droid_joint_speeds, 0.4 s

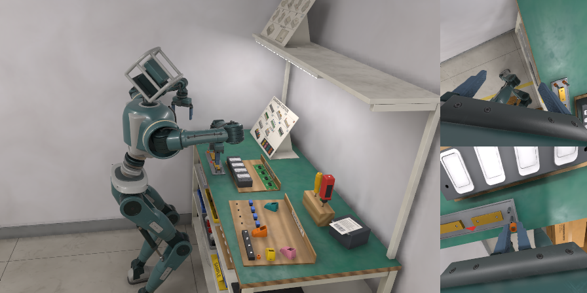R joints 102 25 -108 114 -85 74 -83, 373 -54 81, 0 0 -100, -17 -98 0, 15. L joints 142 96 -123 127 -83 108 -101, 299 398 183, 1 0 -100, 72 -70 1, 110. Torso joints 340. Base. Camera -267 -1709 997, 33 84 -42, 94 -35 5

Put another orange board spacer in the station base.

[-0.03, -0.04, -0.01, -0.04, 0.00, -0.01, -0.01, 0.90, 0.00, 0.00, 0.00, 0.00, 0.00, 0.00, 0.00, 0.00, -0.001, 0.000, 0.000, 0.000]
